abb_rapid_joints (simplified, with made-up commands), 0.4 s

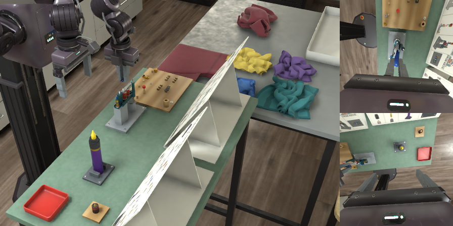R joints 164 36 -146 100 -84 51 128, 441 -290 328, 0 0 -100, 0 -100 0, 110. L joints 129 4 -113 94 -68 37 -89, 440 -38 189, 0 1 -100, 100 2 0, 11. Torso joints 751. Base. Camera 1134 -1083 1047, -34 69 -63, 90 44 0
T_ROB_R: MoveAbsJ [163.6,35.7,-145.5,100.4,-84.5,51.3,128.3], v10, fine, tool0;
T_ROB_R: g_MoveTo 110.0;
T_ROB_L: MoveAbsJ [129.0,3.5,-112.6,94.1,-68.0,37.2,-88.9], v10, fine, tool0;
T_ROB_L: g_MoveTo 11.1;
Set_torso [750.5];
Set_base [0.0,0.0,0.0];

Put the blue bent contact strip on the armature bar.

T_ROB_R: MoveAbsJ [163.6,35.8,-145.5,100.5,-84.5,51.3,128.3], v10, fine, tool0;
T_ROB_L: MoveAbsJ [126.0,2.9,-113.4,94.8,-66.2,33.8,-87.4], v80, fine, tool0;
T_ROB_L: g_MoveTo 5.5;
Set_base [0.0,0.1,0.0];
